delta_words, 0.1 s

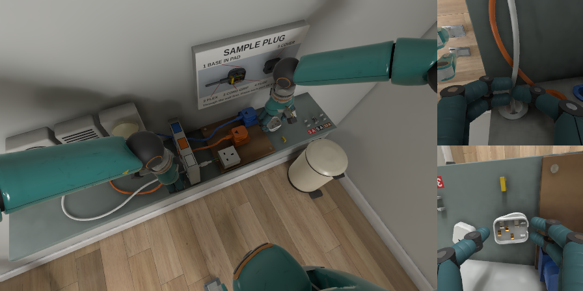R 223 596 424, 15 99 7, -90 16 -40, 56, tips 0 -37 146, 12 36 146, -12 35 146. L -91 593 221, 13 98 15, -27 -11 96, 0, tips 0 10 130, 12 -5 131, -12 -6 132. Base. Camera 633, 4 88 48, 100 -5 0

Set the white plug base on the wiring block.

R down 4 open 1t500499500i500500500m500500500 L right 0t500494497i500504498m500506497 B500500500
